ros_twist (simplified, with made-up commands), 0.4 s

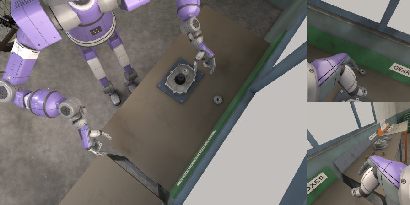R 552 -201 161, 58 58 -57, 70 -71 0, 30, tips 15 16 124, 15 77 126, 7 44 74, -10 40 66. L 455 369 118, 61 -51 -61, -63 -77 1, 40, tips 15 -9 124, 15 -85 126, 6 -43 74, -10 -41 66. Base. Camera 711 -52 1081, -24 13 -96, 49 87 -1

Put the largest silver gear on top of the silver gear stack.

right_twist: {linear: {x: 0.000, y: 0.000, z: 0.000}, angular: {x: 0.00, y: 0.00, z: 0.00}}
right_gripper: {position: 0.029}
right_thumb: {thumb_x: 0.000, thumb_y: 0.000, thumb_z: 0.000}
right_index: {index_x: 0.000, index_y: 0.000, index_z: 0.000}
right_middle: {middle_x: 0.000, middle_y: 0.000, middle_z: 0.000}
right_ring: {ring_x: 0.000, ring_y: 0.000, ring_z: 0.000}
left_twist: {linear: {x: 0.147, y: 0.066, z: -0.086}, angular: {x: 0.02, y: 0.03, z: 0.09}}
left_gripper: {position: 0.041}
left_thumb: {thumb_x: 0.000, thumb_y: 0.000, thumb_z: 0.000}
left_index: {index_x: 0.000, index_y: 0.000, index_z: 0.000}
left_middle: {middle_x: 0.000, middle_y: 0.000, middle_z: 0.000}
left_ring: {ring_x: 0.000, ring_y: 0.000, ring_z: 0.000}
cmd_vel: {linear: {x: 0.000, y: 0.000}, angular: {z: 0.000}}
